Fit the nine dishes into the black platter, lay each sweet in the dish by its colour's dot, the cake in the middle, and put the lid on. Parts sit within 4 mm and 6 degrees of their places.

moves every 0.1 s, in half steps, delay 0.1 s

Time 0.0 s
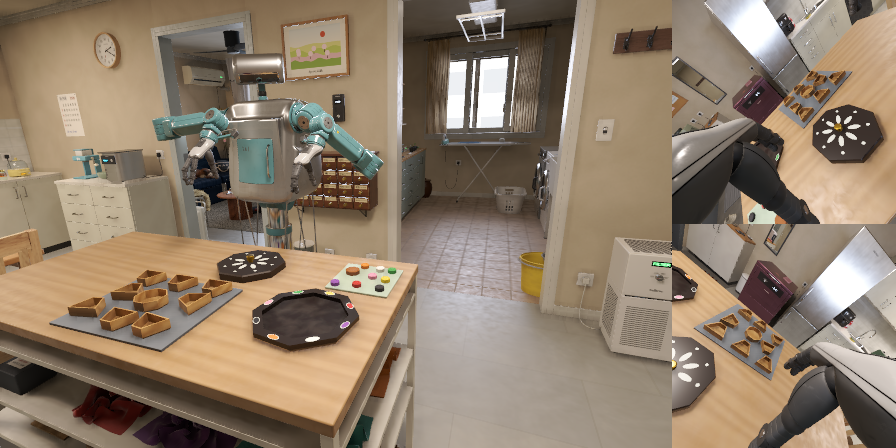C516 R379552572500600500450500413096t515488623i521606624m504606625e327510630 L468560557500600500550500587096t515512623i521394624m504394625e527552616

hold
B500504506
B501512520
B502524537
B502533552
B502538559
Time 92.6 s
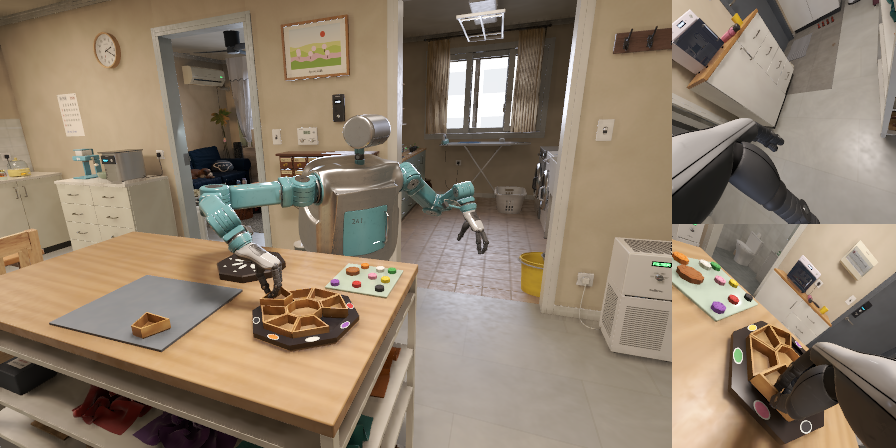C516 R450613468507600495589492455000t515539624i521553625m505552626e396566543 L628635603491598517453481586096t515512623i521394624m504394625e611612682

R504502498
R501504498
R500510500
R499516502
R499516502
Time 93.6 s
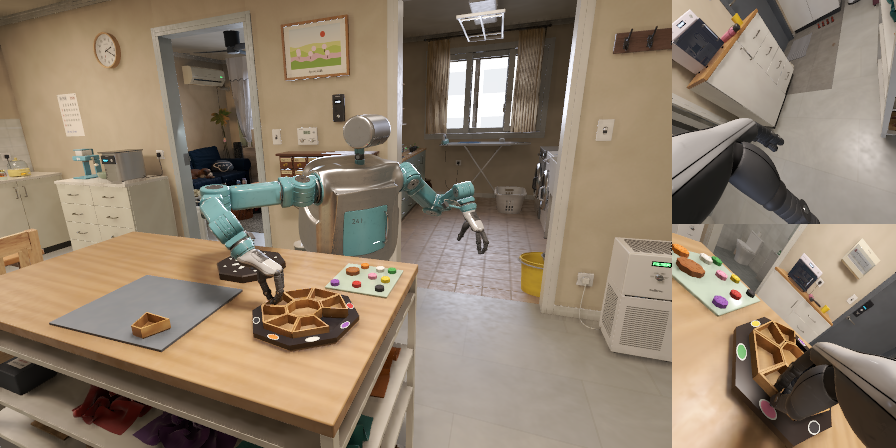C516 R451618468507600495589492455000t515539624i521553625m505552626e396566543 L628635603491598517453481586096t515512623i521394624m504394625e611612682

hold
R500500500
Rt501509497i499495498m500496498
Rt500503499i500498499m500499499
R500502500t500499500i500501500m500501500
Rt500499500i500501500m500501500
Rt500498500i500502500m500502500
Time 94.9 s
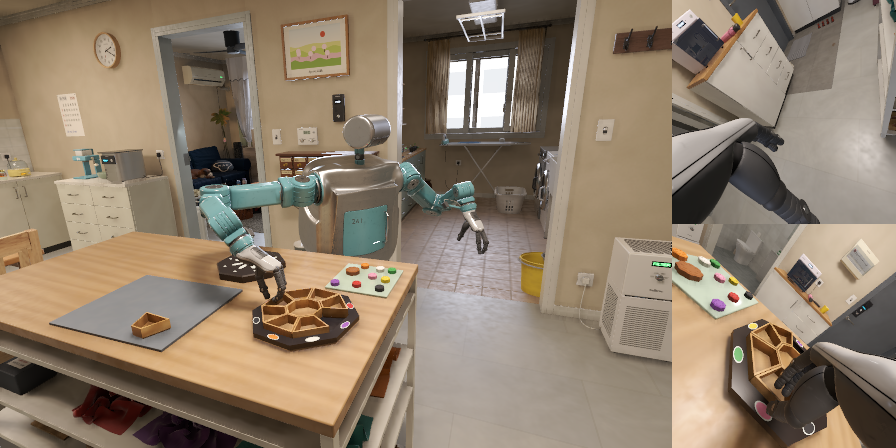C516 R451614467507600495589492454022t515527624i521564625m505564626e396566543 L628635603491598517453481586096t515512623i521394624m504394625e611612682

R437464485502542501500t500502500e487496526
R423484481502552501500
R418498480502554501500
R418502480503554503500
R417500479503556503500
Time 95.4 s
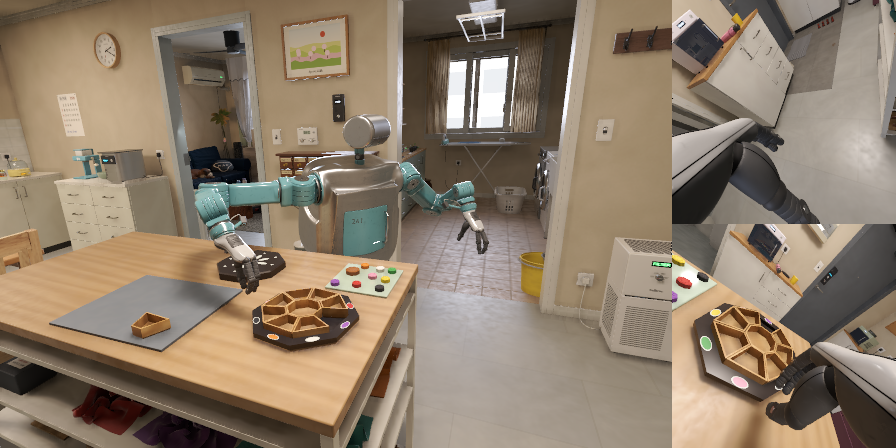C516 R435606463504600495565494425023t515528624i521566625m505566626e393564550 L628635603491598517453481586096t515512623i521394624m504394625e611612682

R417500479502556501500
R417500479502556501500
R418500480502556501500
R418500480503556500500
R417500479503554500500
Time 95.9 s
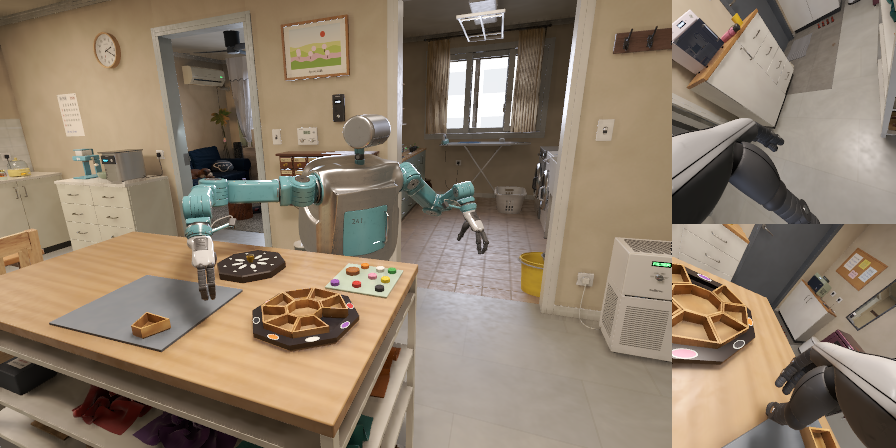C516 R415606458501600496525496403023t515528624i521566625m505566626e392561553 L628635603491598517453481586096t515512623i521394624m504394625e611612682

R418500477503554500500
R420502479503554500500
R425504481503552500500
R433506484502546501500
R450514488502534501500
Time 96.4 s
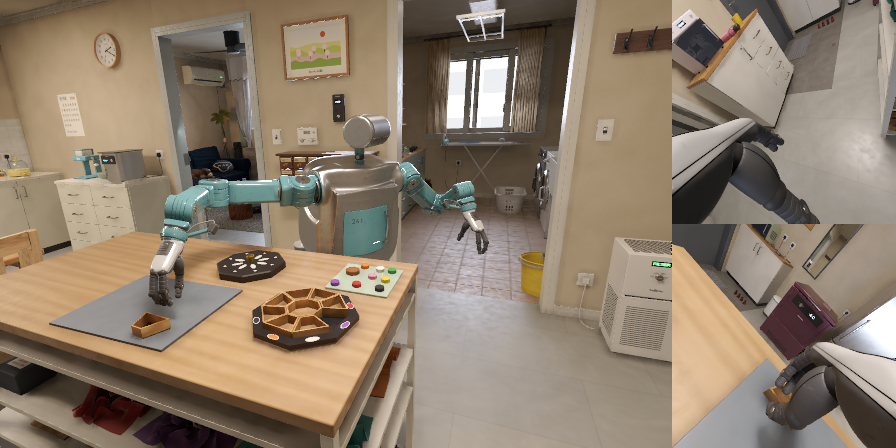C516 R391607452501600499471499404023t515528624i521566625m505566626e394562549 L628635603491598517453481586096t515512623i521394624m504394625e611612682

R466520491502522501500
R483514496500512500500
R496506499
R500500500
hold
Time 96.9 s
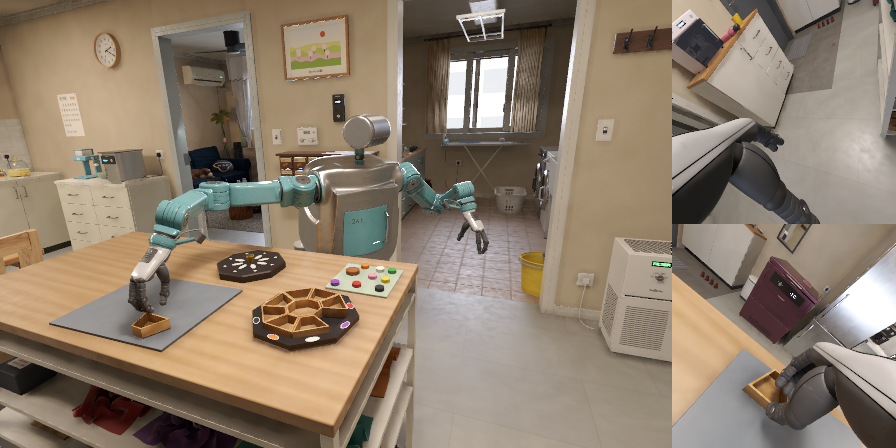C516 R383610450501600500454500411023t515528624i521566625m505566626e395563545 L628635603491598517453481586096t515512623i521394624m504394625e611612682

hold
R500514500502498501500t500504500i500495500m500494499
R499528502
R499534502500500503500i500495500m500494500
R499528502t500503500i500495500m500495500
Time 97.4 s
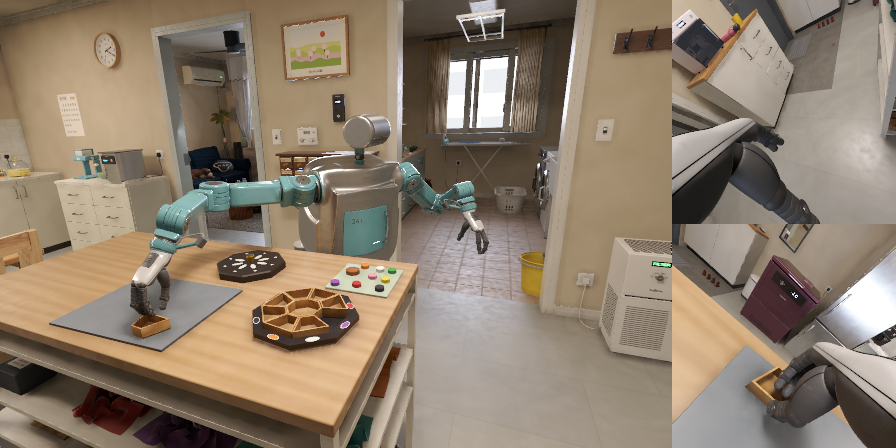C516 R383613450500600500455500411015t516531624i521562625m505560625e395564545 L628635603491598517453481586096t515512623i521394624m504394625e611612682

R500522500t500503500i500495500m500495500
R500514500t500503500i500495500m500495500
R500508500t499503500i500495500m500495500
Rt499503500i500494500m500495500
Rt500504501
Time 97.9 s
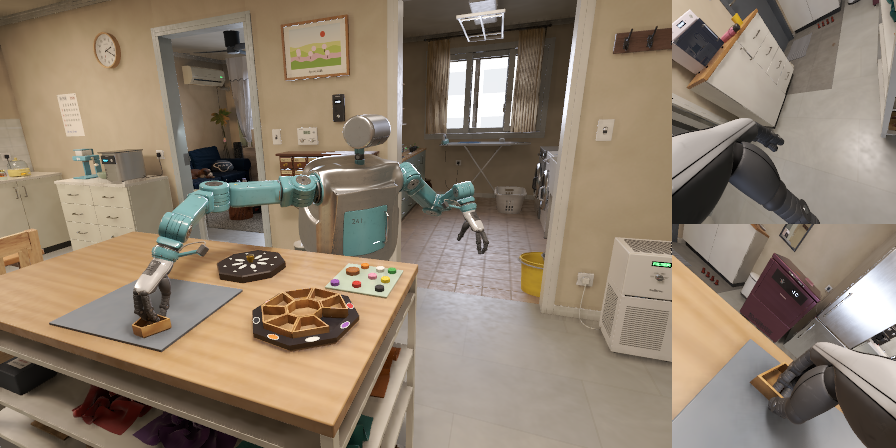C516 R383618451499600500454500411004t515535624i521555626m505553625e395564545 L628635603491598517453481586096t515512623i521394624m504394625e611612682

hold
Rt500502499i500497499
Rt501507496i499494497m500497498
Rt501512495i499492496m500496497
Rt501513496
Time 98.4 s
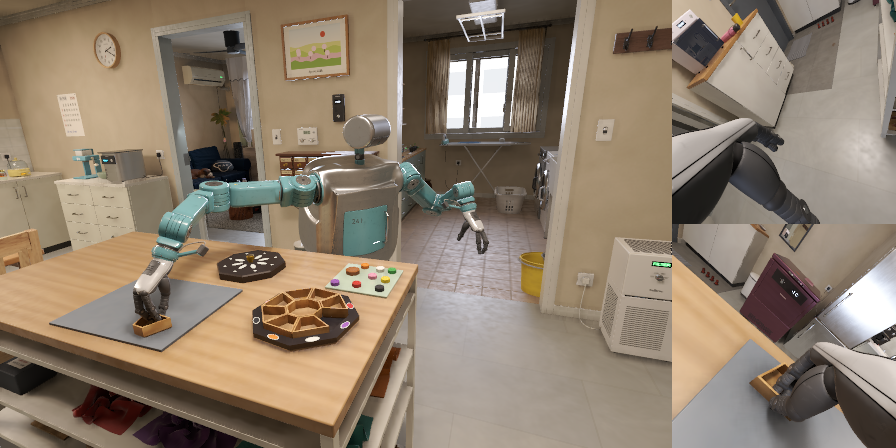C516 R383618451499600500454500411000t515536624i521550625m504551625e395564545 L628635603491598517453481586096t515512623i521394624m504394625e611612682

hold
Rt501512496
Rm500496498
Ri499492497
hold
R500488500
R500470500
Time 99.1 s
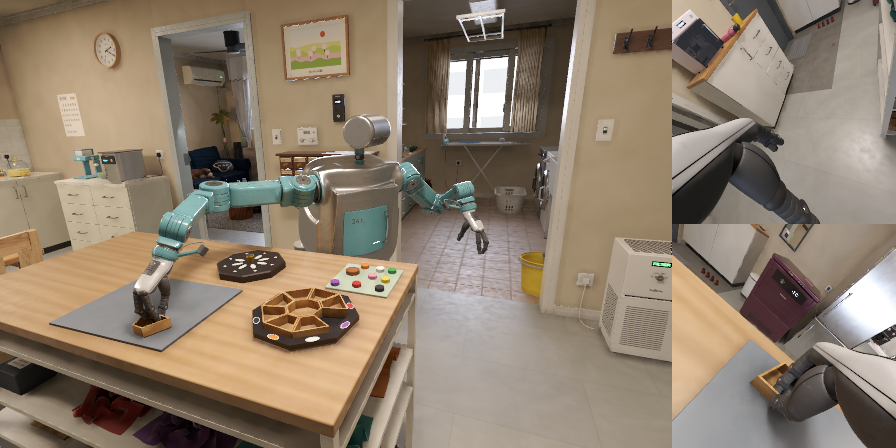C516 R383618451499600500454500411000t515538624i521551625m504551625e395564545 L628635603491598517453481586096t515512623i521394624m504394625e611612682

R498448509500504500500e495502509
R490434522500512500500
R478440546500526500500
R465464575500542500500
R459484593500550500500
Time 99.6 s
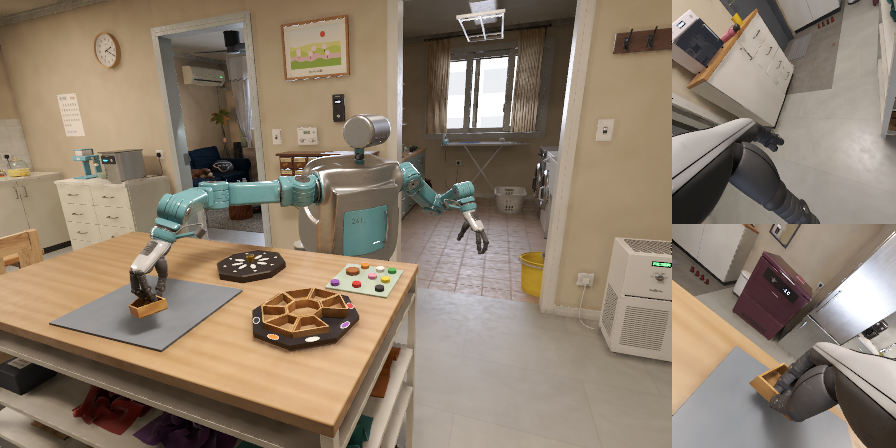C516 R381605455499600500446500416000t515538624i521551625m504551625e394562549 L628635603491598517453481586096t515512623i521394624m504394625e611611682

R454494599500554500500
R454498599500556500500
R454500599500556500500
R454500599502554501500
R455500600503554500500e497488552
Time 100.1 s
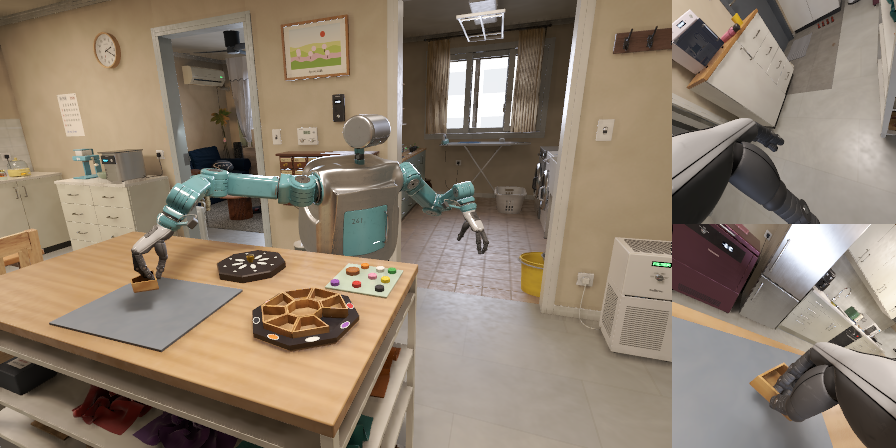C516 R369603481499600499413499451000t515538624i521551625m504551625e389555567 L628635603491598517453481586096t515512623i521394624m504394625e611612682

R455500600501554498500
R454500599500556500500
R454500599502556501500
R455498597502554501500
R454498599500554500500
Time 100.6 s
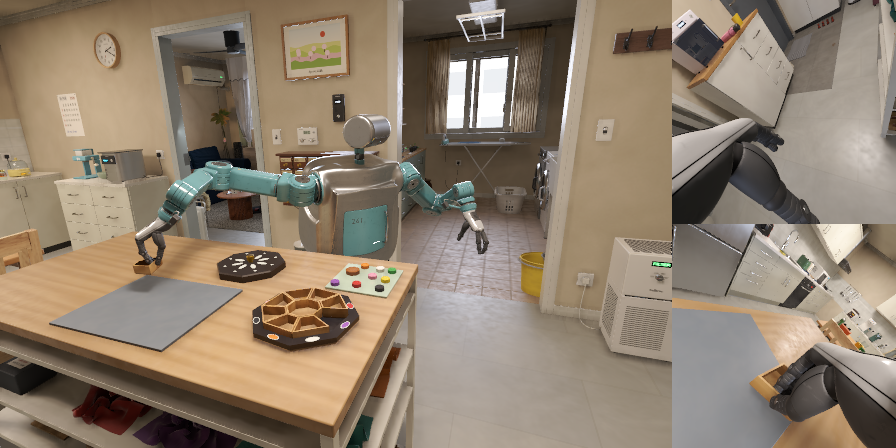C516 R357603507499600500400499499000t515538624i521551625m504551625e389551580 L628635603491598517453481586096t515512623i521394624m504394625e611612682

R454498599500556500500
R454500599501556498500e503500531
R454500599503554500500e503502528
R454500599502554501500
R454500599502554501500
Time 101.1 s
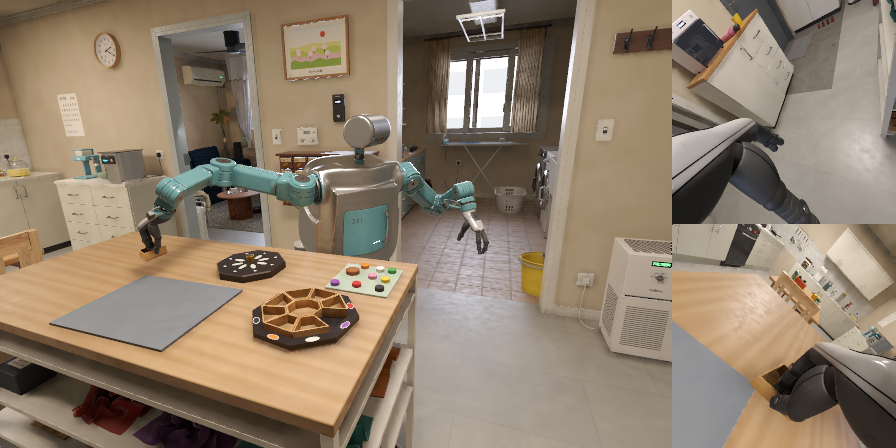C516 R344603533499600501412499547000t515538624i521551625m504551625e391550590 L628635603491598517453481586096t515512623i521394624m504394625e610611682

R457498594500552500500
R459498585500548500500
R466502570500540500500
R474506554502530501500
R485506531502518501500
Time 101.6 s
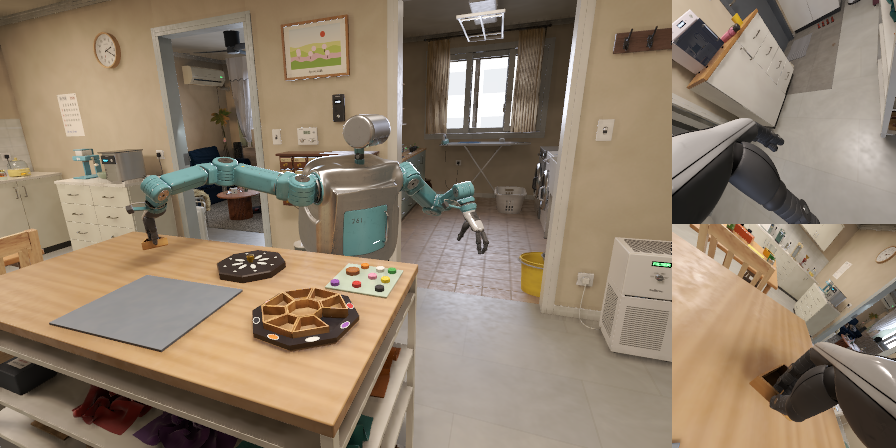C516 R333603556500600501441499581000t515538624i521551625m504551625e391550594 L628635603491598517453481586096t515512623i521394624m504394625e610611682

R494504513
hold
R500500500
hold
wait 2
B503502502
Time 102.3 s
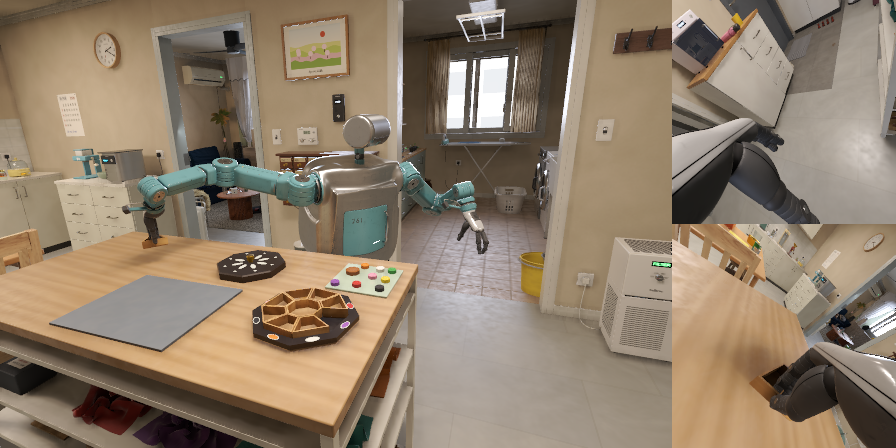C516 R331604561500600502448498585000t515538624i521551625m504551625e391551595 L628635603491598517453481586096t515512623i521394624m504394625e610611682

B512508508
B524516517
B535524524
Rt500512496i499493498m500496499 B543530529
B546533531
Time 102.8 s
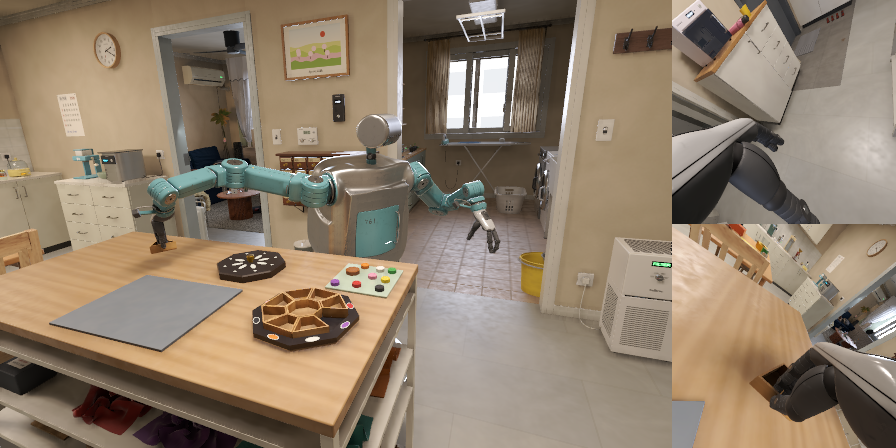C516 R348604544500600502443498582000t515538624i521551625m504551625e403551584 L642635604490598516448481584096t515512623i521394624m504394625e618611682

B545531530
B539527526
B530521520
B518513513
B507505506
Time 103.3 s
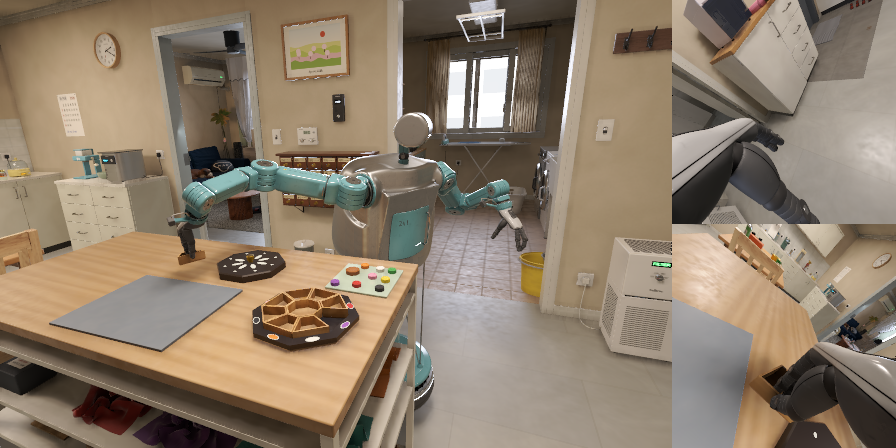C516 R379603520499600502435498576000t514538624i520551626m504551626e433551562 L666635606488598515441481578096t515512623i521394624m504394625e637611682

B509504506
B521509514
B536517523
B546522529
B551524532
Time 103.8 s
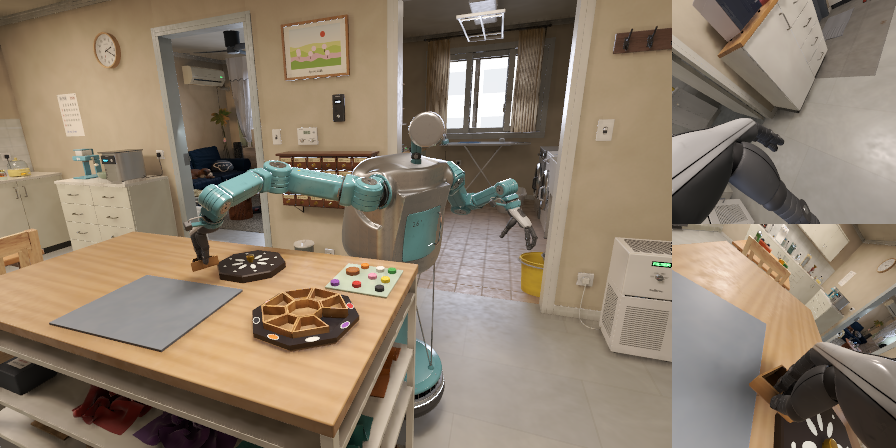C516 R398604504499600502431498572000t514538624i520551626m504551626e446551552 L679635608488598514436481575096t515512623i521394624m504394625e644611682

B550524532
B544522529
B535517523
B522510514
B509504506
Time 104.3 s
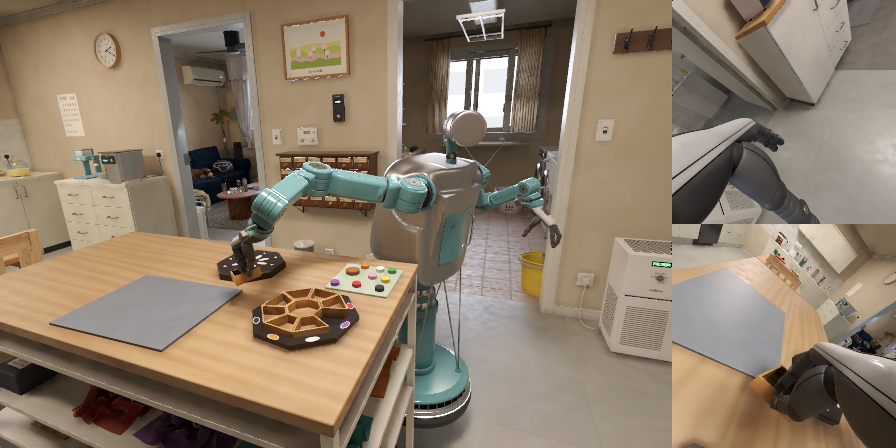C516 R435603478499600502424498564000t514538624i520551626m504551626e479551530 L703636612486598513429481568096t515512623i521394624m504394625e661611681

B509502506
B521505514
B536510523
B548514530
B553516534
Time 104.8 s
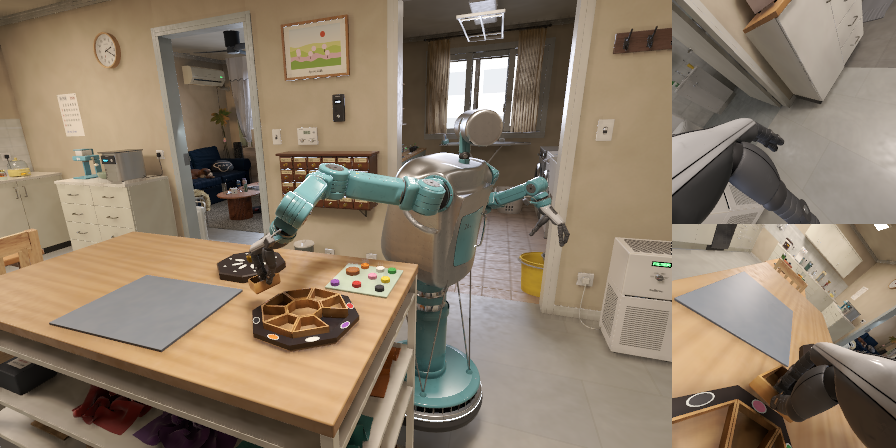C516 R452604465499600501420498560000t514538624i520551626m504551626e493551521 L713635613485598512425481564096t515512623i521394624m504394625e667611680

B553516534
B548515530
B538512524
B524507516
B509502507
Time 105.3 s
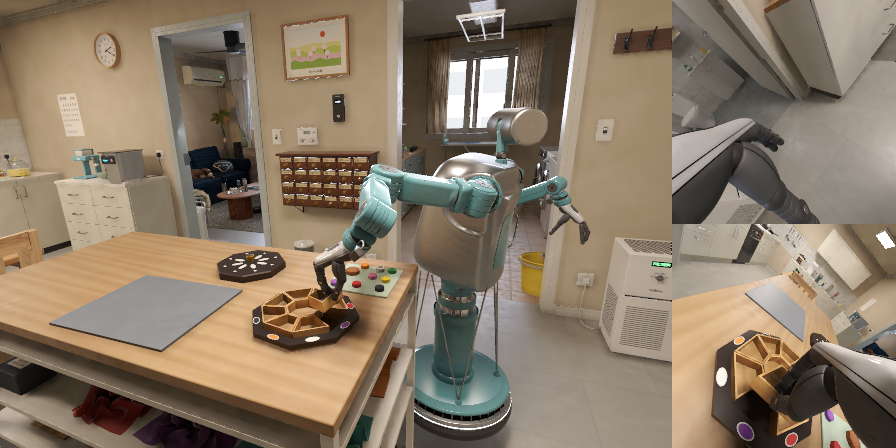C516 R493603441498600502414498551000t514538624i520551626m504551626e528551500 L735636617484598510419481555096t515512623i521394624m504394625e682611678

hold
hold
hold
hold
hold
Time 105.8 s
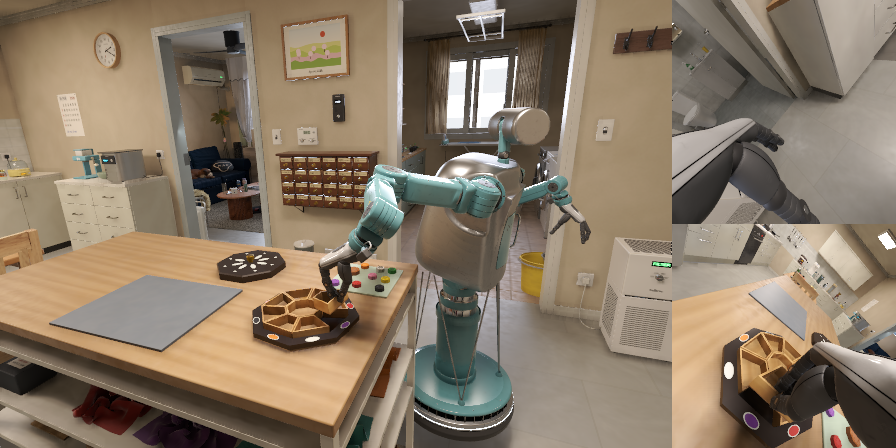C516 R494603440499600501414498550000t514538624i520551626m504551626e531551498 L735635617484598510418481554096t515512623i521394624m504394625e683611678

hold
R508510499505498509500
R516520500511498519500e507488485
R513528500510498516500e509484482
R504532501e504494488
R500534500e501506496
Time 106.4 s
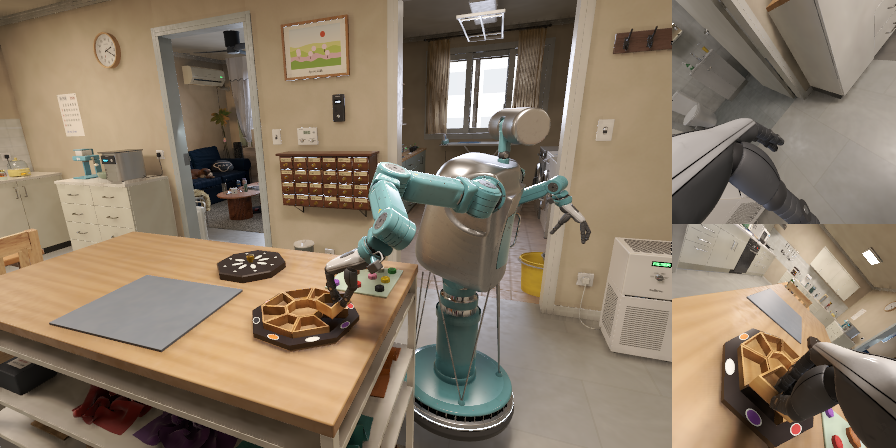C516 R495607440490599507414488549000t514538624i520551626m504551626e532549496 L736635617484598510418481554096t515512623i521394624m504394625e683611678

R497530500t500511496i500492496m501495497
R496520502
R493510505
R493506505i500494498
R495502503
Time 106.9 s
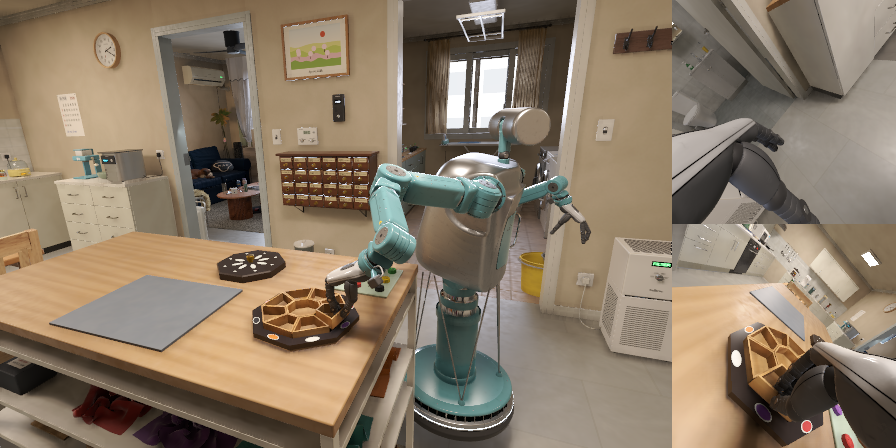C516 R495614441489599507414487549000t514538624i521551625m504551625e532551495 L736635617484598510418481554096t515512623i521394624m504394625e683611678

R496500502
R499502502
R500510500
R500516500
R500518500
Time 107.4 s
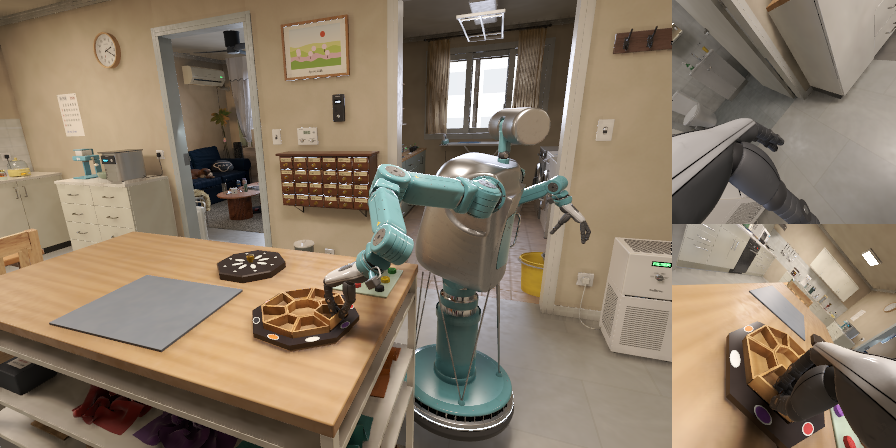C516 R494615441490599507414487549000t514538624i522551626m504551625e532551495 L736635617484598510418481554096t515512623i521394624m504394625e683611678

R503514500
R503508497
hold
Ri499492497
hold
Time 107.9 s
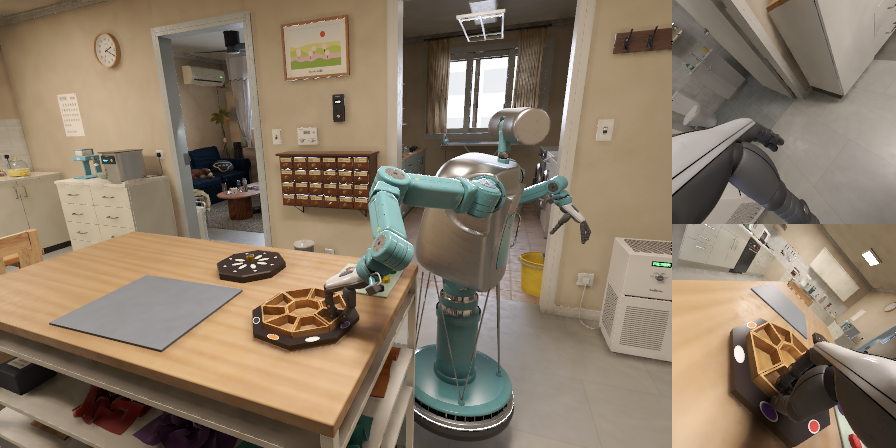C516 R494618441489599507414487549000t514538624i522551626m504551625e531552495 L735635617484598510418481554096t515512623i521394624m504394625e683611678

hold
R500502500t500506498i499496498m500498499
Rt500501500i499500500m500499500
Rt500499500i500501500m500501500
Rt500498500i500501500m500502500
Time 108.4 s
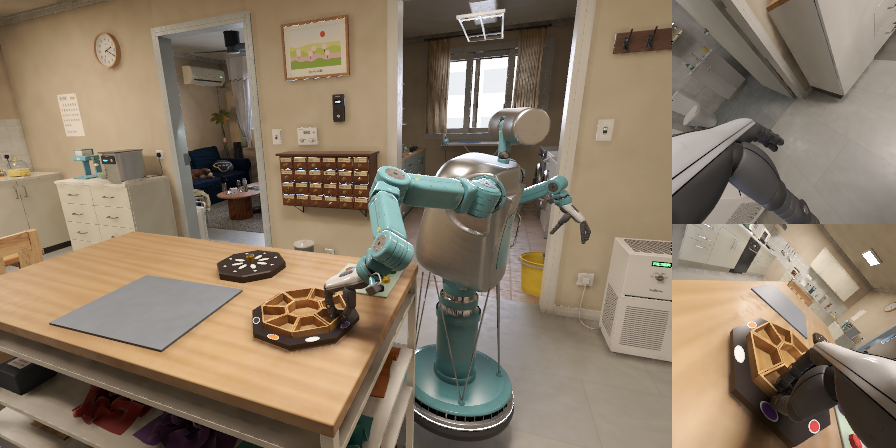C516 R494618441489599507414487549000t514538624i521552626m504552626e531552495 L736635617484598510418481554096t515512623i521394624m504394625e683611678

Rt500497500i500502500
R500498500t500496500i500503500m500503500
R500478500t500491500i500510499m500509499
R500460500t501492501i500508500m500508500
R500466500t501496501i500506500
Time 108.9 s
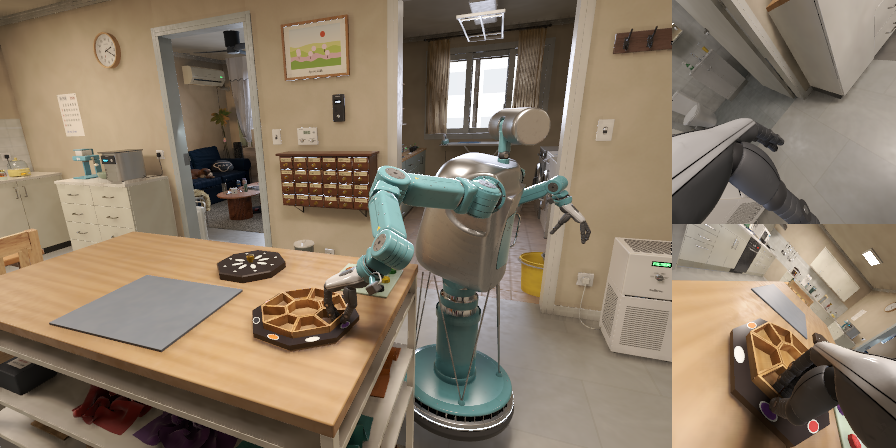C516 R494616441490599507414488549009t514533624i521557626m504557625e532552495 L735635617484598510418481554096t515512623i521394624m504394625e683611678

Rt501501501
hold
R500500500t500502500
hold
Rt500499500i500502500m500500499
Rt500490502i499512502m500493494
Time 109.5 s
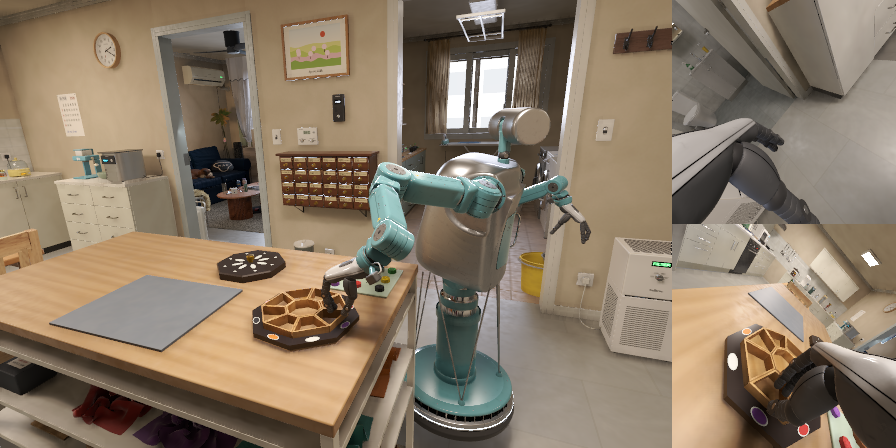C516 R494612441490599507414487549016t515531625i522563626m504562625e532550495 L736635617484598510418481554096t515512623i521394624m504394625e683611678

Rt500475502i497528502m501482476
Rt500465500i496536499m502481459
Rt500467497i495529496m502491464
Rm501500476
Ri498506498m500501489
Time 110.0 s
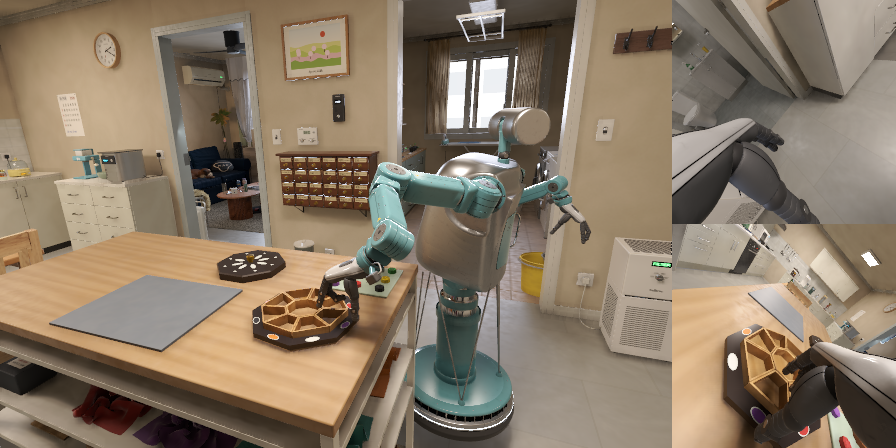C516 R494612441489599507414487549058t515497626i517600626m506542586e532550495 L736635617484598510418481554096t515512623i521394624m504394625e683611678

Rm500500494
hold
R505492497500498500500t500509501i499494501
R516476493500494500500t500515501i499489501
R537470483498484499500t500515501i500488501
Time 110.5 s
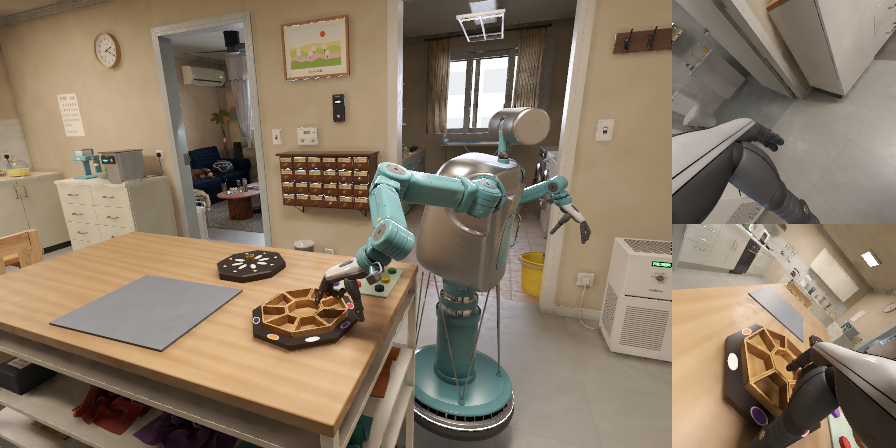C516 R495611441489599507413487548068t515490624i515604624m506543574e532549495 L735635617484598510418481554096t515512623i521394624m504394625e683611678

R562476471498472499500t500512500i500488500
R584488463498462499500t500513500i500487500
R600496460500458497500t500514500i500487500
R605500462500456497500t500512500i500487500
R609500464500454497500t500510500i500488500
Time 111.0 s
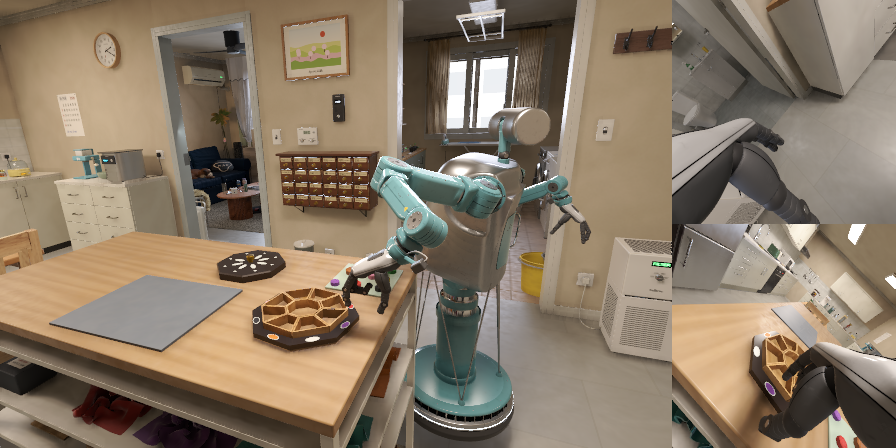C516 R512606433489599503404489524035t515513624i515582625m506543574e533545496 L736635617484598510418481554096t515512623i521394624m504394625e683611678

R610500468500454497500t500508500i500488500e503504487
R611500471501454496500t500508500i500488500
R611502477501456496500t500510500i500495500
R610502481500456497500t500504500i500495500
R612500485500456497500t500504500
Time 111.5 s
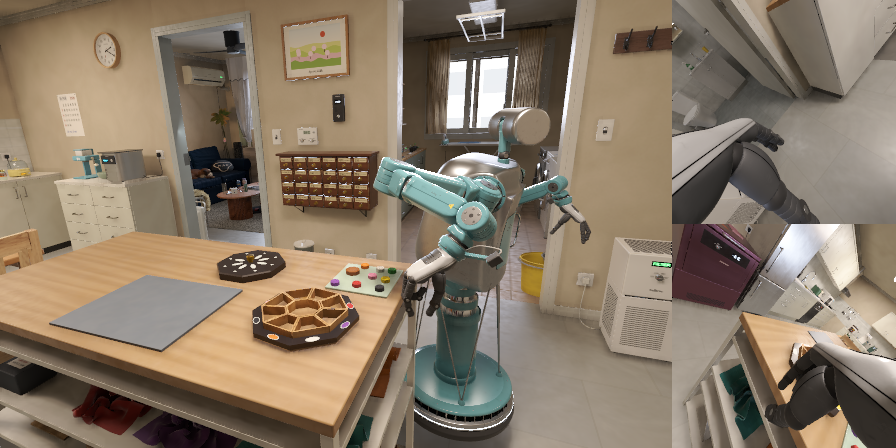C516 R541606425491600499402491483012t515527625i515565625m506543574e534545492 L735635617484598510418481554096t515512623i521394624m504394625e683611678

R613500488501456496500t500503499i500495499
R613500494501456496500t501512496i502488496m500500498e512516463
R613502497503456497500t500502499i500497499m500501500
R614500499503456497500t501506499i501495499m500500498
R613500504503458497500t501509498i501492498m500500497
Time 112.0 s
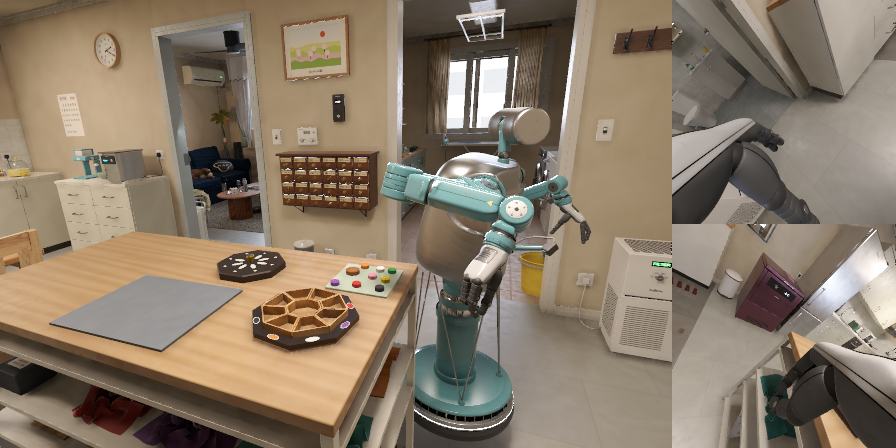C516 R571606423494600496416493445000t516536622i516556623m506543573e538548482 L735635617484598510418481554096t515512623i521394624m504394625e683611678

R613500509503458497500t501511497i502490497
R612502511503458497500t499493502i499508502m500500502
R612502514501458498500m500500502
R613502516501460498500m500500502
R612500521503460497500i499504501m500500501
